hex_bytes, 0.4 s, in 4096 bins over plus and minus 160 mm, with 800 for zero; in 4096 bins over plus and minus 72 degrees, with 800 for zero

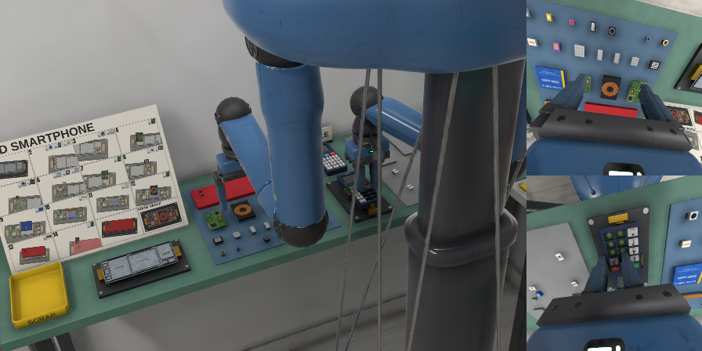R 165 961 1315, 0 100 0, -94 0 -34, 27. L -129 923 1244, 0 100 0, -94 0 -34, 94. Base. Camera 1006, -5 57 82, 100 9 0

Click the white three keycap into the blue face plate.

8007FF7E5800800800CB5800800800800800800000800800800
